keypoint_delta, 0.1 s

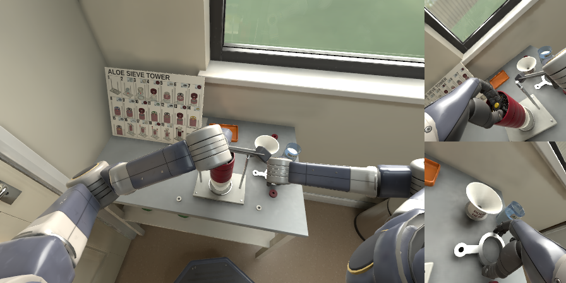R 246 664 355, 0 100 0, 64 0 77, 76, tips 15 1 124, 24 92 126, 7 92 125, -10 40 66, -21 39 60. L 30 468 314, 1 100 4, -17 4 -98, 18, tips 15 -31 124, 24 -64 125, 7 -64 125, -10 -42 56, -22 -42 51. Base. Head -5 52. Camera 683, 0 79 62, 100 0 0

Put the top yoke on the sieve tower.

R500500500503500503497500496t500506501i500505501m500498500r500500499l500500499 L500493499499499496501499505t500502500i500499500m500499500r500500500l500500500 B500500500
